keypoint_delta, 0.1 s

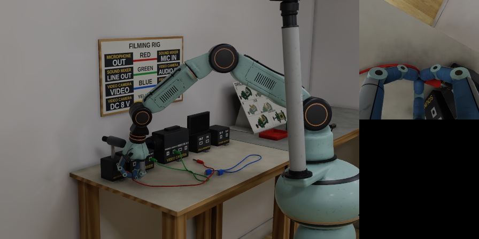R -171 576 1618, -14 98 12, -68 -19 71, 4, tips 0 -10 132, 9 5 133, -9 5 133. Base. Camera 603, 0 21 98, 100 0 0

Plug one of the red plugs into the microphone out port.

R498499503496500502502502496t500500500i497500498m503500499
